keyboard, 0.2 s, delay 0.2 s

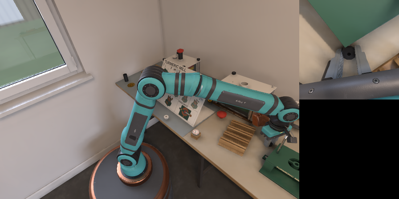R 478 739 503, 0 100 1, -97 0 -26, 23. Base. Camera 754, -9 60 79, 99 15 0

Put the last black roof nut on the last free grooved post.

> r29 w1 x6
